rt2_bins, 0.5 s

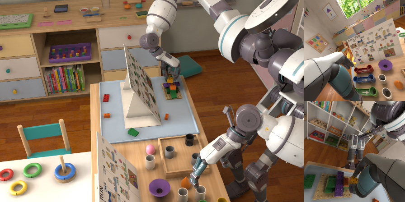R 338 -432 131, 2 1 -100, -69 73 0, 13, tips 22 35 153, 24 81 154, 9 56 79. L 661 299 273, 0 0 -100, -100 0 0, 119, tips 22 14 152, 30 -130 154, 6 -130 154. Camera 1243 889 1255, -39 -67 -63, -85 52 -2

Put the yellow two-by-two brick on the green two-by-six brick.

0 103 88 117 128 128 196 255 128 128 128 128 128 128 128 128 128 128 128 128 128 128 128 0 128 128 128 128 128 128 128 128 128
